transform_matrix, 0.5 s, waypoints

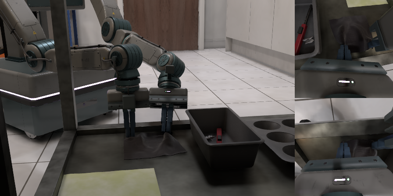R 695 -186 16, 6 -5 -100, 69 73 0, 2. L 765 -113 20, 35 -58 -73, -86 -52 0, 2. Camera 1285 -788 354, -63 73 -27, 76 65 -3
right matrix: -0.724 0.688 0.057 0.695 0.686 0.726 -0.048 -0.186 -0.074 0.004 -0.997 0.016; gripper: 0.002
left matrix: 0.382 -0.856 0.349 0.765 -0.625 -0.517 -0.585 -0.113 0.681 0.005 -0.732 0.020; gripper: 0.002

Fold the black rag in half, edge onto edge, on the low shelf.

right matrix: -0.724 0.688 0.058 0.693 0.686 0.726 -0.048 -0.184 -0.075 0.005 -0.997 0.043; gripper: 0.003
left matrix: 0.356 -0.883 0.307 0.763 -0.633 -0.469 -0.615 -0.111 0.687 0.025 -0.726 0.046; gripper: 0.001
